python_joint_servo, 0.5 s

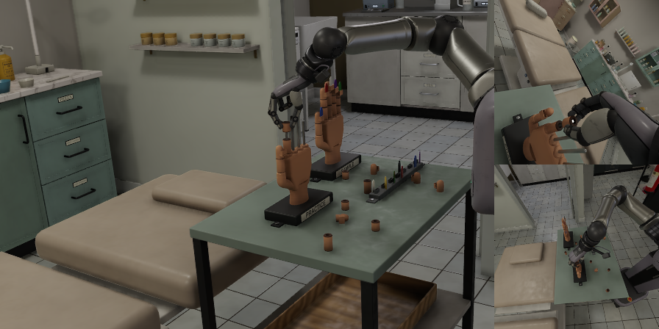R joints 135 56 60 108 -92 -63 46, 529 -166 1087, 3 -1 -100, 99 10 2, 11, tips 12 28 103, 20 52 105, 5 51 104, -8 37 46. Torso joints 755. Base. Camera 93 1188 1468, 35 -88 -31, -94 -34 -8
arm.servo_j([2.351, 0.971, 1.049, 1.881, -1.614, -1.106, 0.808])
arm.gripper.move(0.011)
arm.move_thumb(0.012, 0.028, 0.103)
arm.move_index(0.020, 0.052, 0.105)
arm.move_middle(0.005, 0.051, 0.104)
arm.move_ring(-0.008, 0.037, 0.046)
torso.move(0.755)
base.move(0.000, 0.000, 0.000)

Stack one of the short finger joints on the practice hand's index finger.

arm.servo_j([2.332, 0.979, 1.023, 1.907, -1.653, -1.072, 0.839])
arm.gripper.move(0.000)
arm.move_thumb(0.012, 0.030, 0.104)
arm.move_index(0.020, 0.050, 0.105)
arm.move_middle(0.005, 0.050, 0.104)
